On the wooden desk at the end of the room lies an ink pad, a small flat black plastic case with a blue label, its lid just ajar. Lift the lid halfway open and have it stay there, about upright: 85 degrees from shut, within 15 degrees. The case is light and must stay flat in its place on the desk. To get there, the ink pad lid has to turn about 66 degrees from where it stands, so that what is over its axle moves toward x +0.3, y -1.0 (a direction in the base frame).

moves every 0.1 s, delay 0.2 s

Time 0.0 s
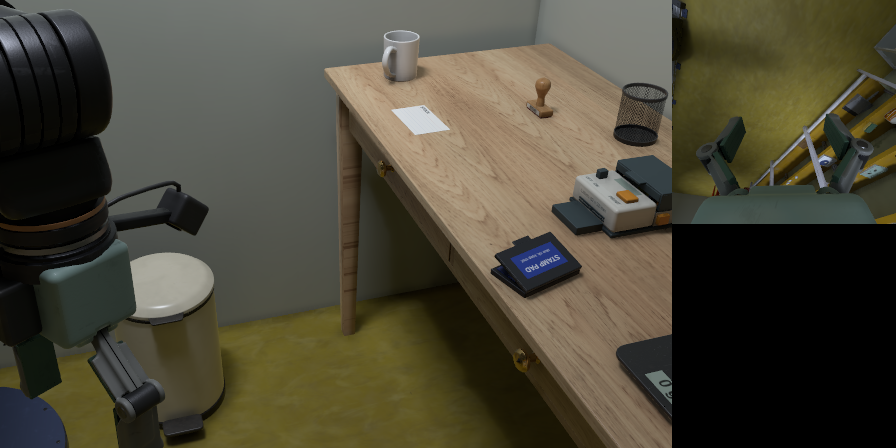C533 R463599339501599490579493439096e447546364

hold
R504501507500500498500
R510502517499501496500
R519504531498501492500
R527506544497502490500
R532508553496502488500
R535509558496502487500
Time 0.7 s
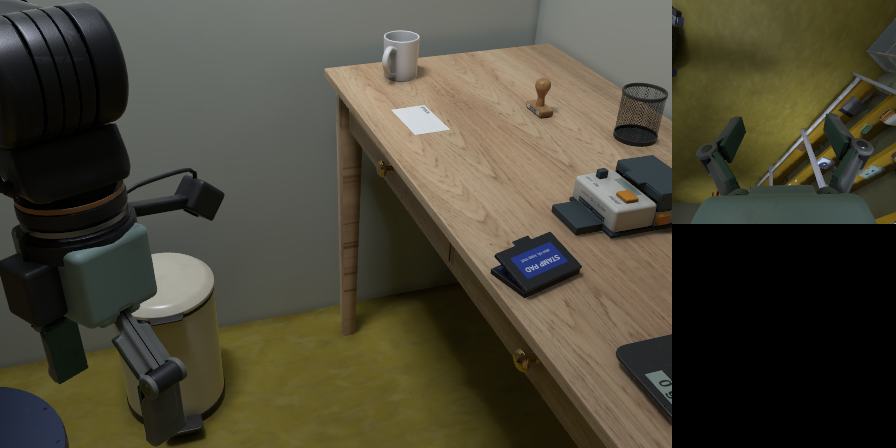C533 R469600348508599488577486438096e447547373

R535509559497502487500
R536509560498502487500
R536509560498502488500
R536509560498502489500
R536509559498502490500
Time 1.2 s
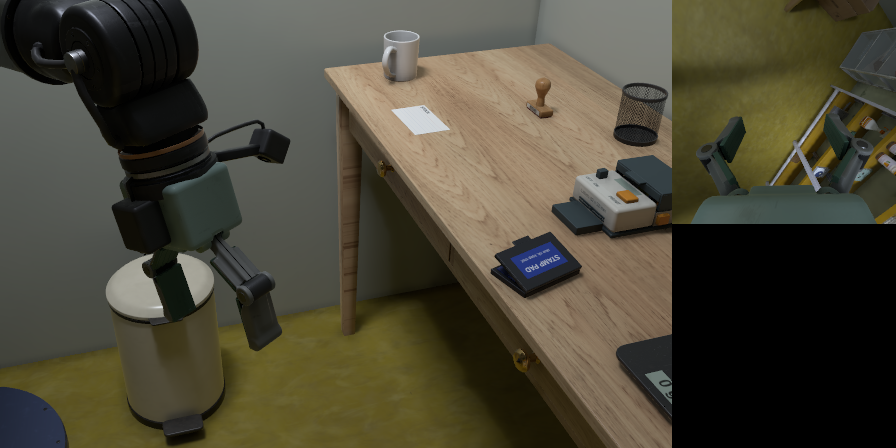C533 R484604374525595483571470437096e451553400

R536510559498502491500
R536510559499502491500
R536511559499502492500
R537511558500502492500
R537512558500502493500
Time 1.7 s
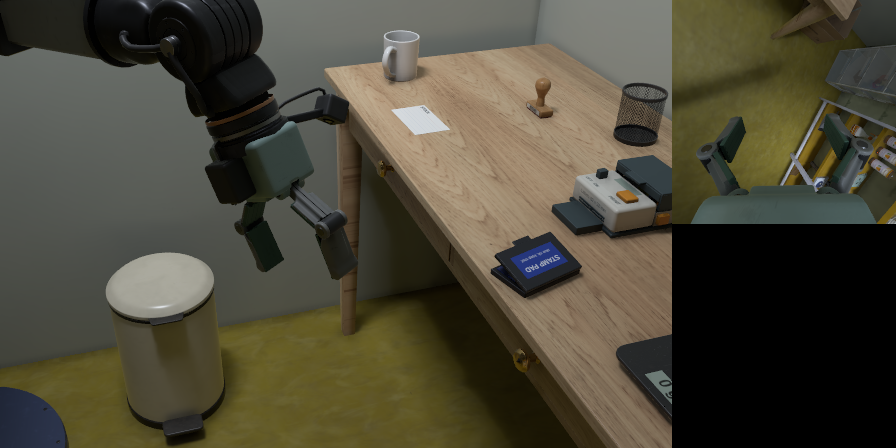C533 R499608399537590479564459435096e457559424

R537512558500502493500
R537513558500502494500
R538513558500502495500
R538514557500502495500
R538514557500502496500
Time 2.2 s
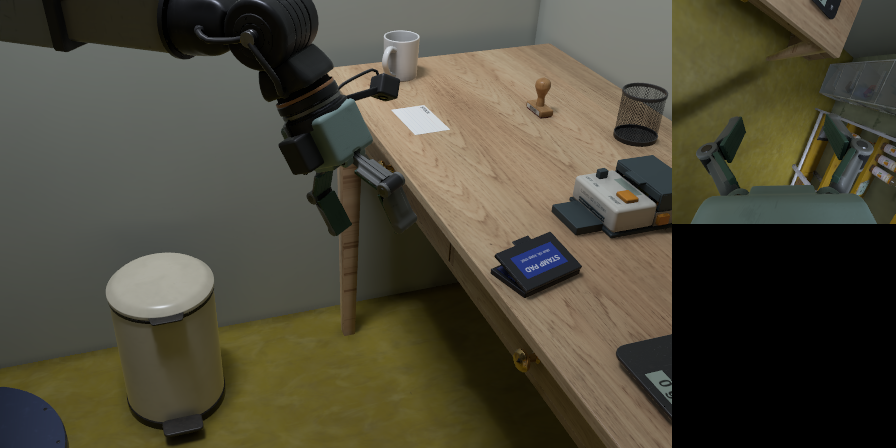C533 R515614424545586477558453434096e467565447

R538516556500502496500
R539517556501502497500
R540518555501502497500
R540519554501502497500
R540521553501502497500
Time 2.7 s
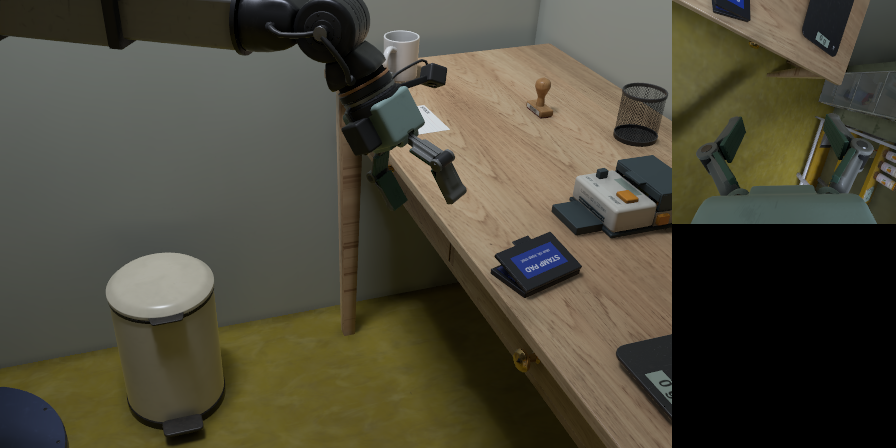C533 R532620448549584476553450432096e480572468

R541522551501502498500
R542524550502502498500
R543528547
R544532544501502499500
R544536537
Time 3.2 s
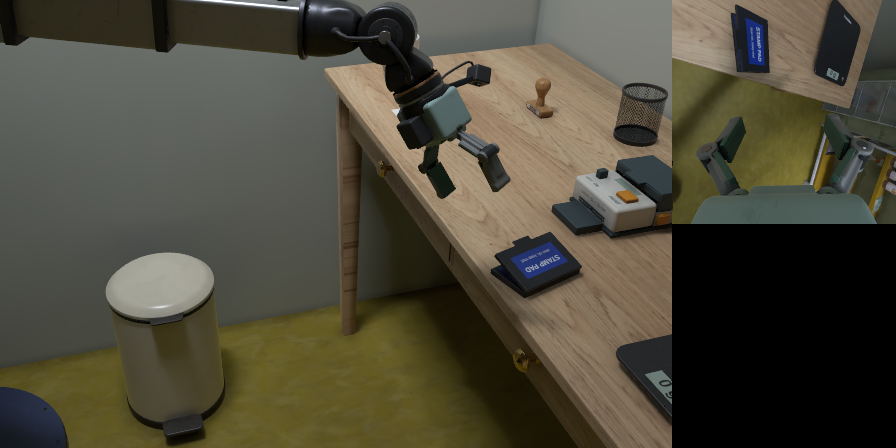C533 R550630470550583476549449429096e497582487

R543540529501501499500
R536537517
R526531507
R516520501
R508512499
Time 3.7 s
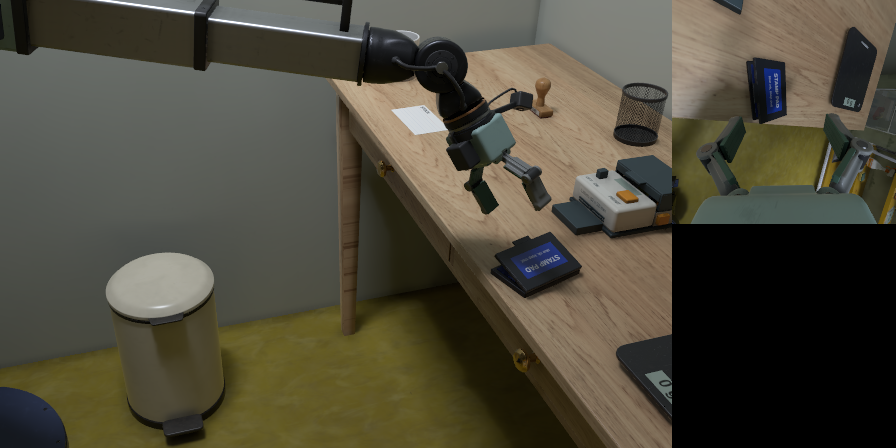C533 R567646482551583476548450428096e513596497

hold
hold
R500500500
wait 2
R504506499
R509512497
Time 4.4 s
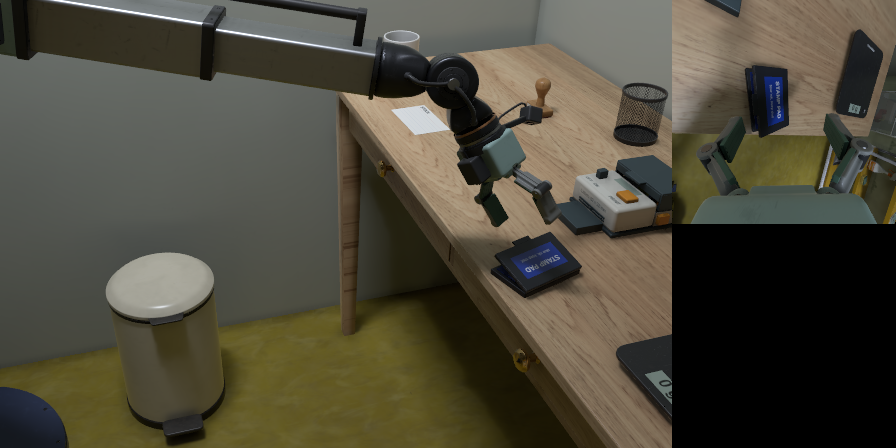C533 R569649482551583476548450428096e515598497

R513518495
R514520494
R511519495
R509516496
R507512497
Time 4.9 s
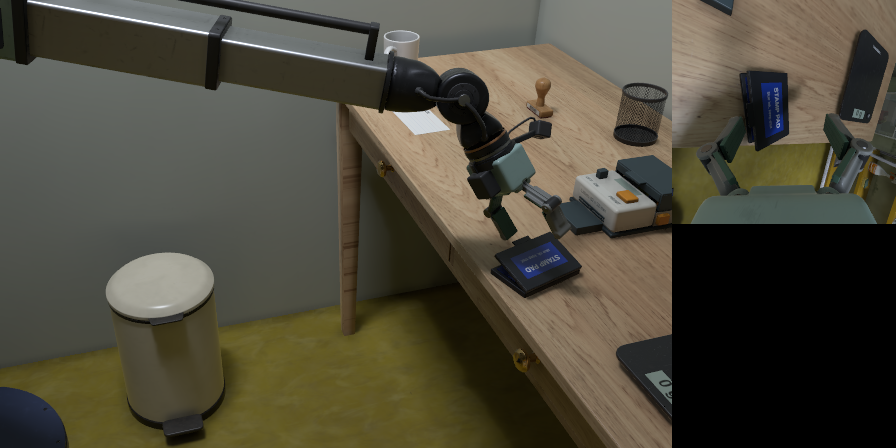C533 R573656480551583476548450428096e520605495

R506508497
R504500497
R503492497501500501500
R503486496
R504483494501500501500
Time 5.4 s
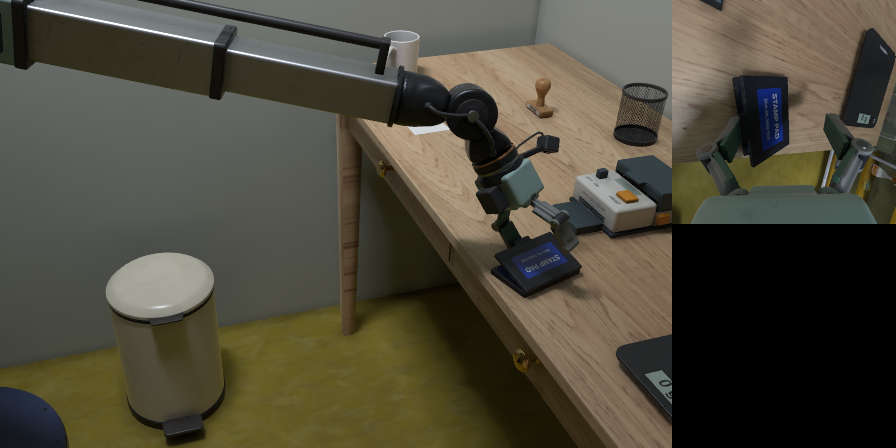C533 R576658478551583476548450428096e522607494

R506482491502500501500
R508481488503500501500
R510481485503500502500
R512483482503500502500
R513487480
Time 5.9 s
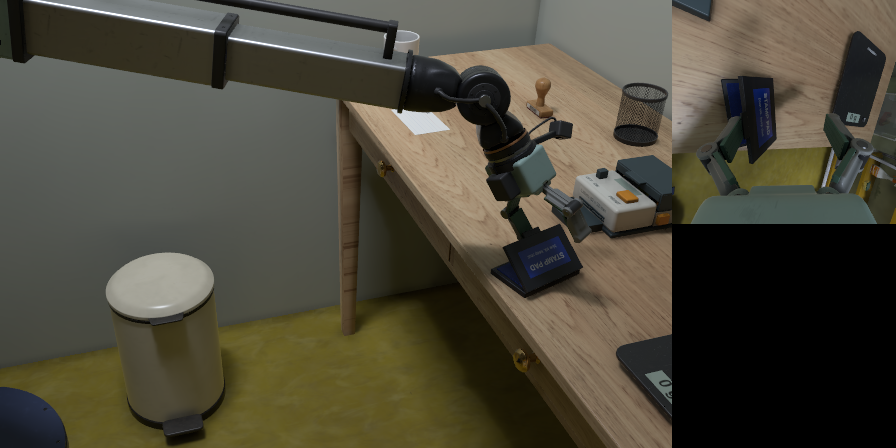C533 R579650474549584479549453426096e526599489

R513490479502500501500
R512493482
R510496484501500501500
R507498489
hold
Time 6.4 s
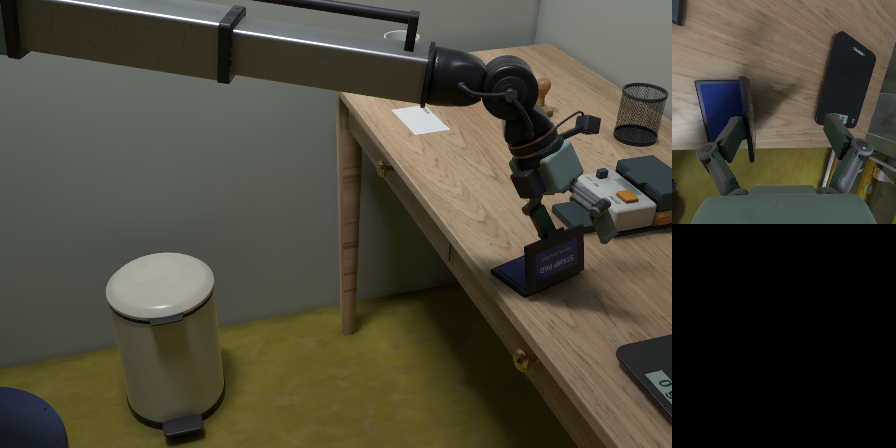C533 R584646466548586481550456425096e532594481

hold
hold
R494495508
R487488514
R480476517
R476465515
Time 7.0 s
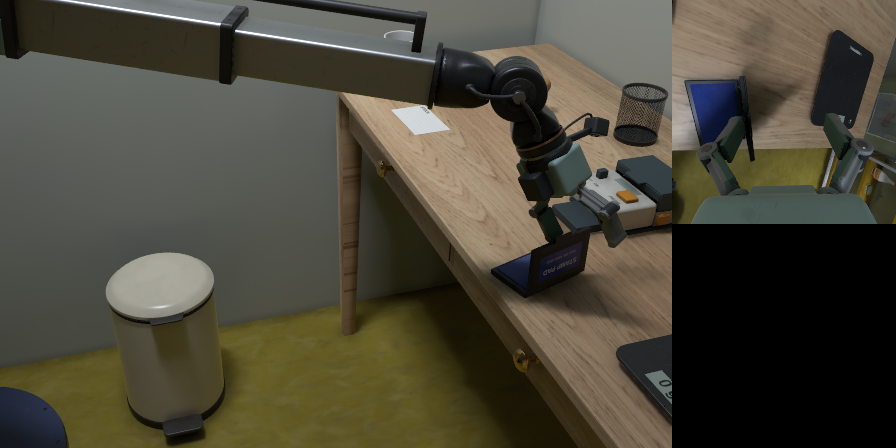C533 R584645466547586481550457425096e531593481

R476458510
R478455507500500499500
R482462504
R486471502
R492483501
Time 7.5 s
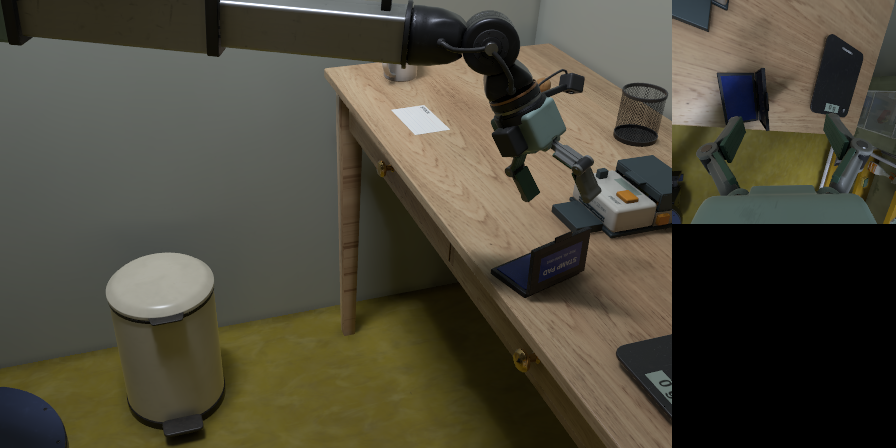C533 R574629471548586481549456425096e521578485

hold
hold
hold
hold
hold
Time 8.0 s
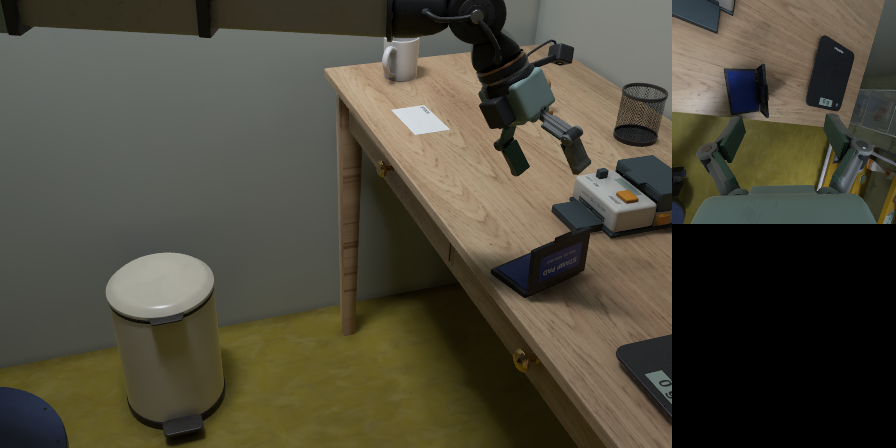C533 R571623472548586481549456425096e519574485

hold
hold
hold
hold
hold
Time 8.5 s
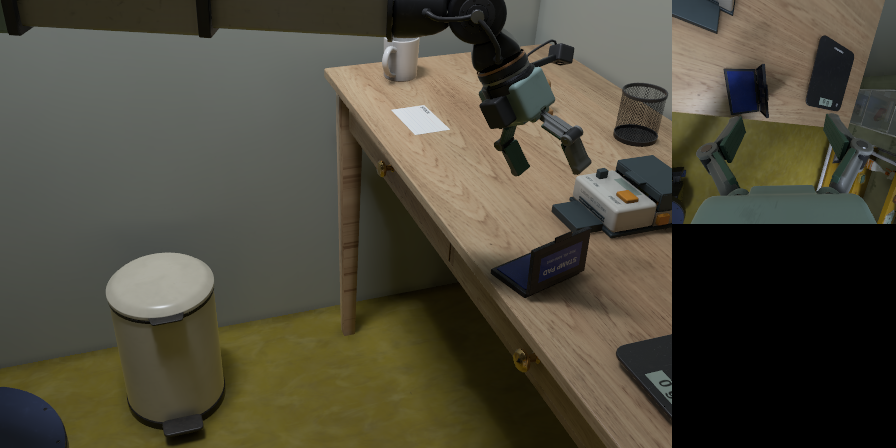C533 R571623472548586481549456425096e519574485

hold
hold
hold
hold
hold
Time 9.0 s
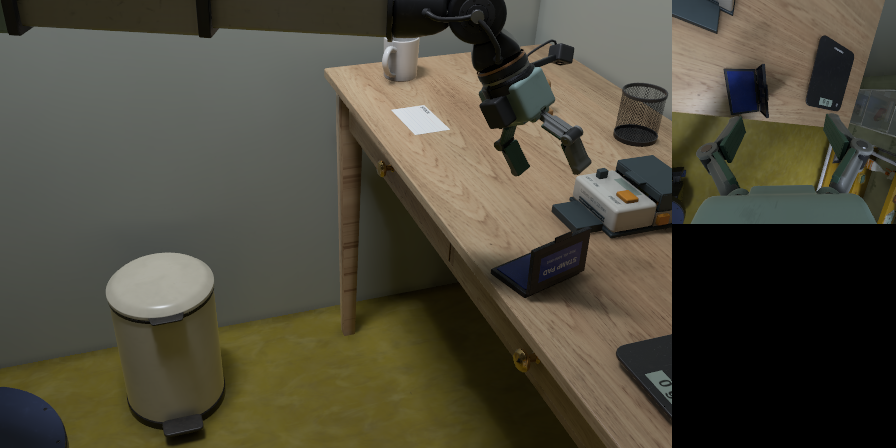C533 R571623472548586481549456425096e519574485

done
